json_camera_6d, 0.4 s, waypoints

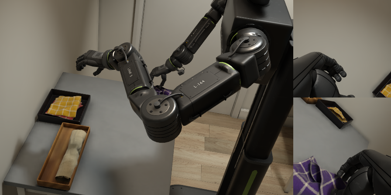R 46 -56 1735, -15 80 58, -99 -12 -8, 24, tips 13 22 104, 18 58 105, 3 58 105, -10 59 102, -24 61 92. L -198 -99 1266, -39 51 77, 82 58 2, 35, tips 13 -15 104, 18 -63 105, 3 -63 105, -11 -64 102, -23 -65 92. Base. Camera 1111, 11 -77 -63
{"right": {"position": [0.046, -0.056, 1.735], "rotation": [-0.007, 0.589, -0.808, -0.989, -0.122, -0.080], "gripper": 0.024, "thumb": [0.013, 0.022, 0.104], "index": [0.018, 0.058, 0.105], "middle": [0.003, 0.058, 0.105], "ring": [-0.010, 0.059, 0.102], "little": [-0.024, 0.061, 0.092]}, "left": {"position": [-0.198, -0.099, 1.266], "rotation": [0.430, -0.633, 0.643, 0.816, 0.578, 0.024], "gripper": 0.035, "thumb": [0.013, -0.015, 0.104], "index": [0.018, -0.063, 0.105], "middle": [0.003, -0.063, 0.105], "ring": [-0.011, -0.064, 0.102], "little": [-0.023, -0.065, 0.092]}, "base": [0.000, 0.000, 0.000]}

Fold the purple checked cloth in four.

{"right": {"position": [0.043, -0.037, 1.751], "rotation": [-0.008, 0.589, -0.808, -0.989, -0.121, -0.079], "gripper": 0.025, "thumb": [0.013, 0.020, 0.104], "index": [0.018, 0.059, 0.105], "middle": [0.003, 0.059, 0.105], "ring": [-0.010, 0.059, 0.102], "little": [-0.024, 0.061, 0.092]}, "left": {"position": [-0.198, -0.099, 1.266], "rotation": [0.430, -0.633, 0.643, 0.816, 0.578, 0.024], "gripper": 0.035, "thumb": [0.013, -0.015, 0.104], "index": [0.018, -0.063, 0.105], "middle": [0.003, -0.063, 0.105], "ring": [-0.011, -0.064, 0.102], "little": [-0.023, -0.065, 0.092]}, "base": [0.000, 0.000, 0.000]}
